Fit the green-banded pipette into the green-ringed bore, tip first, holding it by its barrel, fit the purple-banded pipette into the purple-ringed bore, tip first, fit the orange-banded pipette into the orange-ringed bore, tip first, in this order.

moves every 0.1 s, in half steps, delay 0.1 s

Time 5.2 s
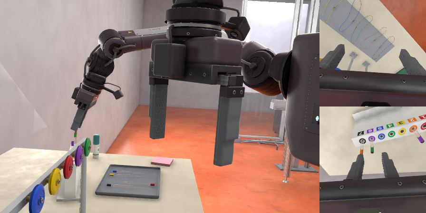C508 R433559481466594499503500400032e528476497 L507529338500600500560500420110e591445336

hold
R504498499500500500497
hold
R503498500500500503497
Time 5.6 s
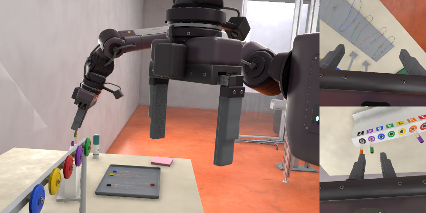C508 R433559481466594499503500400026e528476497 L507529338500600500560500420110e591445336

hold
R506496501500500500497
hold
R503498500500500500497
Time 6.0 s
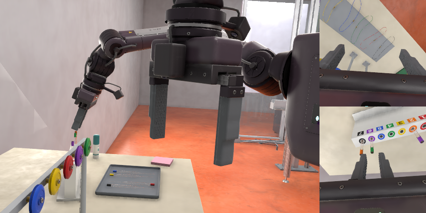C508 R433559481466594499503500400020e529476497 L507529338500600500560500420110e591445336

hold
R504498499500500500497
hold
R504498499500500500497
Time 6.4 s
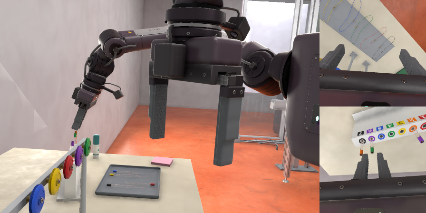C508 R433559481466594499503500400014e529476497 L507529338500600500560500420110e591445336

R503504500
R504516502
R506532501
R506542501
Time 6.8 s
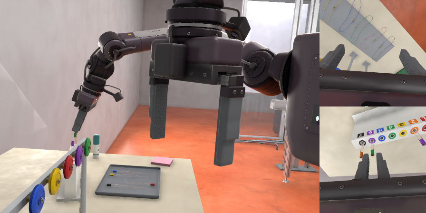C508 R433563481466594499503500400014e528478497 L507529338500600500560500420110e591445336

R506542501
R504536499
R504524499
R503514500
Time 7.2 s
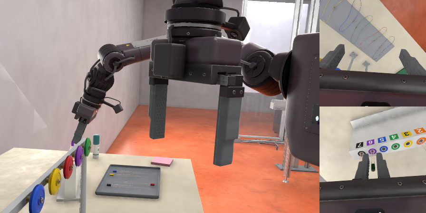C508 R433572481466594499503500400014e526481498 L507529338500600500560500420110e591445336

R503506500
hold
hold
R506496501501500502497
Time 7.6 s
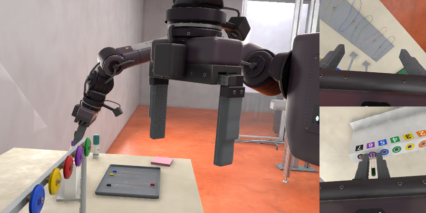C508 R433573481466594499503500400014e526482498 L507529338500600500560500420110e591445336

hold
R504496499500500500500
hold
R503498500500500500497
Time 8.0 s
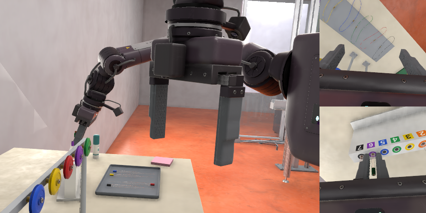C508 R433573481466594499503500400007e526482498 L507529338500600500560500420110e591445336

R503498500
R504498499500500500497
hold
hold
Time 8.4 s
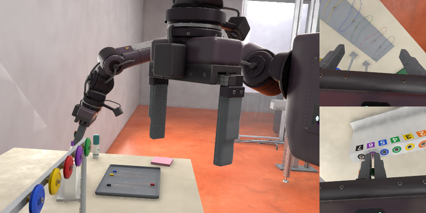C508 R433573481466594499503500400005e526482498 L507529338500600500560500420110e591445336

hold
hold
R503498500500500500507
R506496501
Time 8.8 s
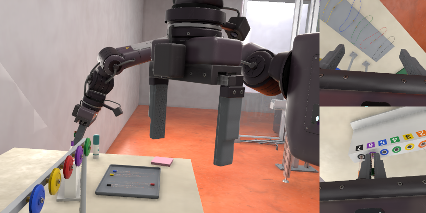C508 R433573481466594499503500400005e526482498 L507529338500600500560500420110e591445336

R508496501
R507496499
hold
hold
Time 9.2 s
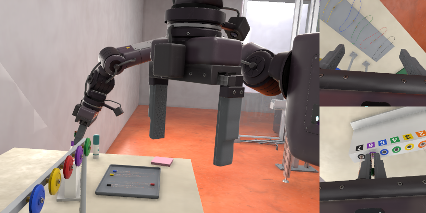C508 R433573481466594499503500400006e527481498 L507529338500600500560500420110e591445336

hold
hold
R506484501
R506468501
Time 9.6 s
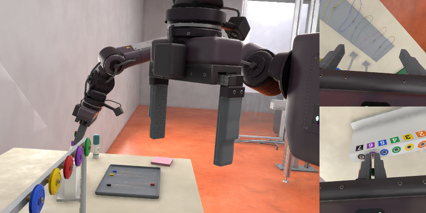C508 R433572481466594499503500400006e527481498 L507529338500600500560500420110e591445336

R504448499e505480493
R504434499e507474492
R504428499e507476492
R502426499e505476491
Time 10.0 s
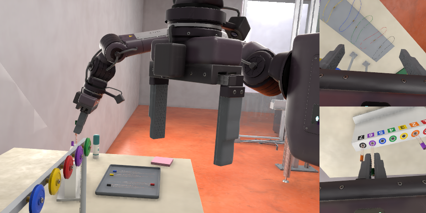C508 R434557481466594499503500400006e530475497 L507529338500600500560500420110e591445336

R503428500
R503430497
R507442489
R510456477
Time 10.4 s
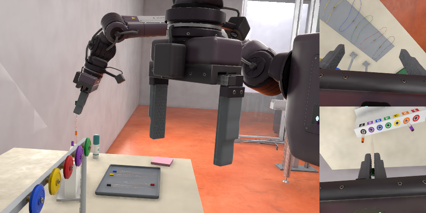C508 R434544480466594499503500400006e531469495 L507529338500600500560500420110e591445336

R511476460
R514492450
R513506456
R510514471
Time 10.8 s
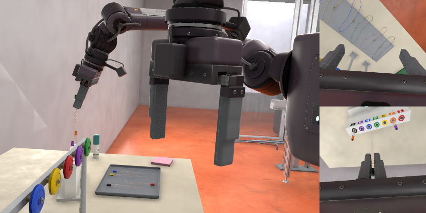C508 R436542470466594499503500400006e531469494 L507529338500600500560500420110e591445336

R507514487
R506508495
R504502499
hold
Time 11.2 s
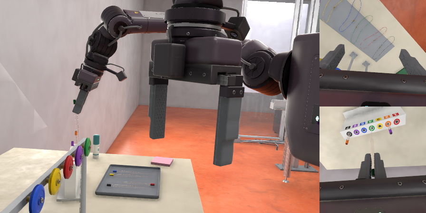C508 R436544469466594499503500400006e531470494 L507529338500600500560500420110e591445336

R504498499
hold
R503498500500500503500
R497500500499500511500
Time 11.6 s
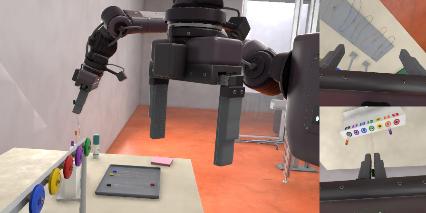C508 R436544469466594499503500400006e531470495 L507529338500600500560500420110e591445336

R494500499500500518500
R500498500499500521500e527504517
R506498501499500521500
R507498499500500513500
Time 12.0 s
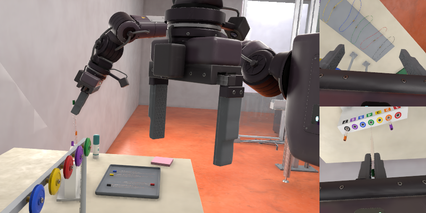C508 R435545469452588498503500400006e537471499 L507529338500600500560500420110e591445336

R504498499499500506500
hold
hold
hold
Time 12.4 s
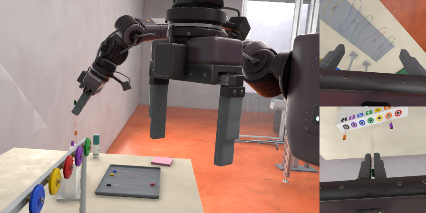C508 R435545469450587498503500400006e538471499 L507529338500600500560500420110e591445336

L506498501
R506502501
R504512499
R503518497
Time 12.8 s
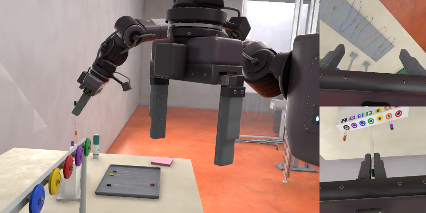C508 R436546469450587498503500400006e538472500 L508529338500600500560500420110e591445336

R503514500
R503508500
hold
R504496499503500500500
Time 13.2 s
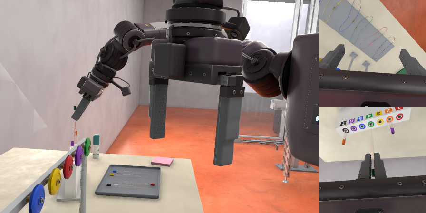C508 R435549469450587498503500400006e538472500 L507529338500600500560500420110e591445336

hold
R503498500500500500500
R503506500
R503516500
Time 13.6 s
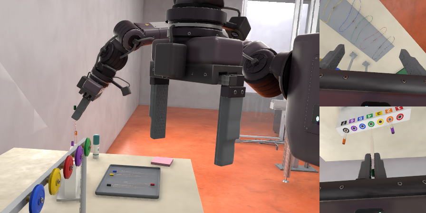C508 R435549469450587499503500400006e537472500 L507529338500600500560500420110e591445336

R503530500
R504544499
R504550499
R503548500
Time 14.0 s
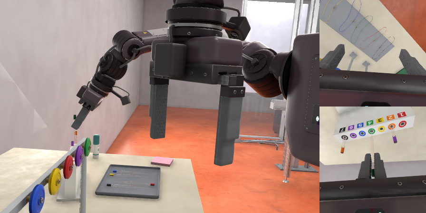C508 R435560469450587499503500400006e535476500 L507529338500600500560500420110e591445336

R503544500
R504540499
R504536499
R503530500
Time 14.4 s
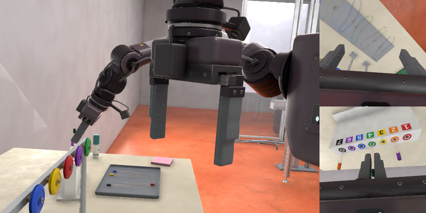C508 R435569469450587499503500400006e533479501 L507529338500600500560500420110e591445336

R503524500
R504514499
R504506499
hold
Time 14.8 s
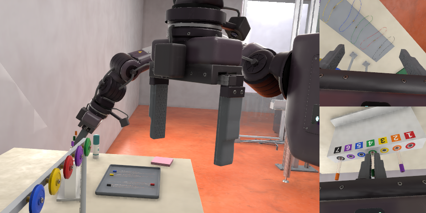C508 R435573469450587499503500400006e531480501 L507529338500600500560500420110e591445336

hold
hold
R503496500500500500510
R503498500500500500508
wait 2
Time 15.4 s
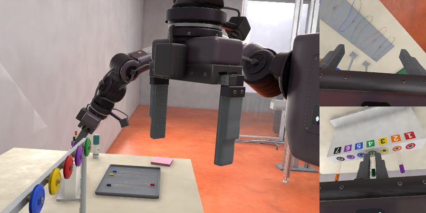C508 R435573469450587499503500400014e531481501 L507529338500600500560500420110e591445336

hold
hold
hold
hold
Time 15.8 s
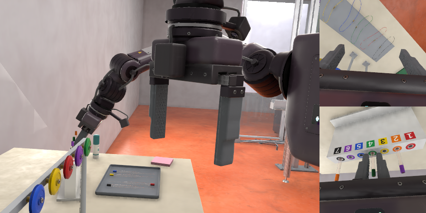C508 R435573469450587499503500400014e531481501 L507529338500600500560500420110e591445336

R523490500499500498500
R541482500499500496500
R542480492501500494500
R536488481500500490500
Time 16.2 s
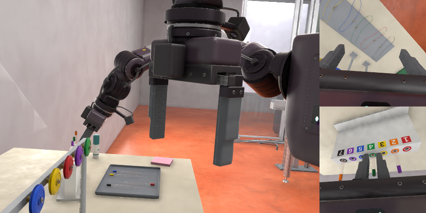C508 R443570468454589499503500400014e535477501 L508529338500600500560500420110e591445336

R522494467501500489500
R512498454501500489500
R507500458500500487500e467522491
R509498470500500490500
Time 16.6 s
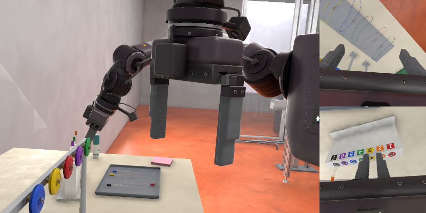C508 R445570459462592499503500400014e530480500 L507529338500600500560500420110e591445336

R509498480501500492500
R507496489501500494500
R505498496
R504498499499500498500
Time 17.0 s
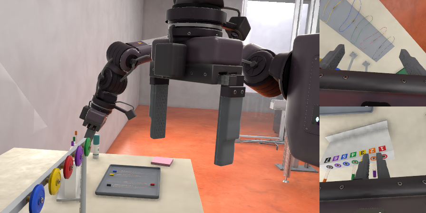C508 R445570457465594499503500400014e528482499 L507529338500600500560500420110e591445336

hold
hold
hold
hold
R492502499
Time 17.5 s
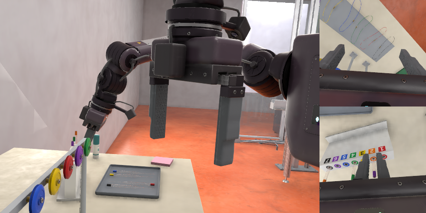C508 R445570457466594499503500400014e528482499 L507529338500600500560500420110e591445336

R480506498
R476510499
R476510499
R484506500501500502500
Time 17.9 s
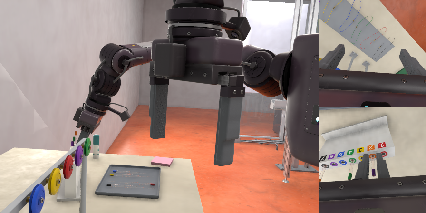C508 R440572457466594498503499400014e523488498 L507529338500600500560500420110e591445336

R493502501
hold
R503498500
R503498500500500500497
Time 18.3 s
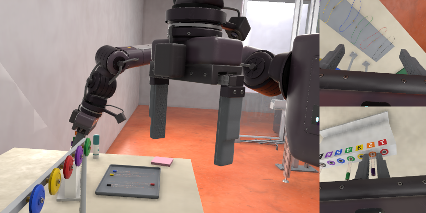C508 R438573457465594499503500400014e522489498 L508529338500600500560500420110e591445336

hold
hold
hold
R504496499500500500497
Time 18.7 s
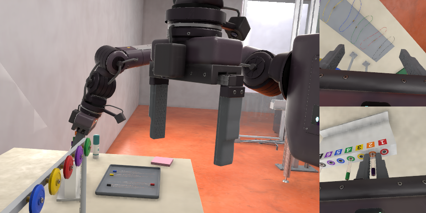C508 R438573457466594499503500400011e522490498 L507529338500600500560500420110e591445336

hold
R506498501500500500497
hold
hold
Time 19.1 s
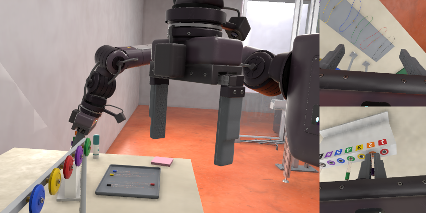C508 R438573457466594499503500400005e522490498 L507529338500600500560500420110e591445336

R504484499501500502507
R503468500
R503450500500500500500
R504436499
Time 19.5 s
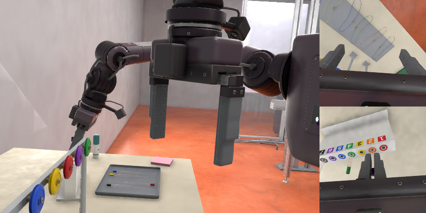C508 R438567457465594499503500400005e523488498 L507529338500600500560500420110e591445336

R506428501e504466492
R504426502e507450487
R504426499e508444481
R504426499e509446480
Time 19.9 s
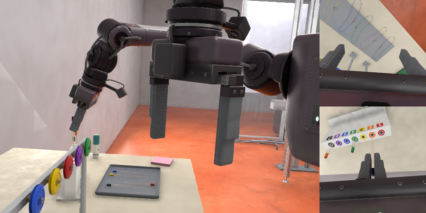C508 R438551457465594499503500400006e525478496 L507529338500600500560500420110e591445336

R504424499e508456481
R504424502e511452478
R501430514e514448476
R497440528e512462483
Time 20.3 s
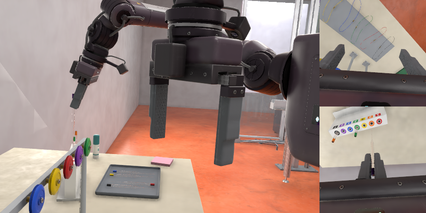C508 R438533459466594499503500400006e529467492 L507529338500600500560500420110e591445336

R492462553e509486495
R486484578
R485500587
R487512580
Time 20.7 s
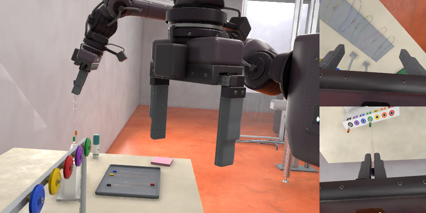C508 R435530473466594499503500400006e531466492 L507529338500600500560500420110e591445336

R494532553
R499552527
R502552509
R504544502
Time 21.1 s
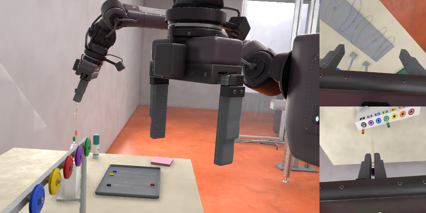C508 R433540481466594499503500400006e531471496 L507529338500600500560500420110e591445336

R504528502
R504516499
R504504499
hold
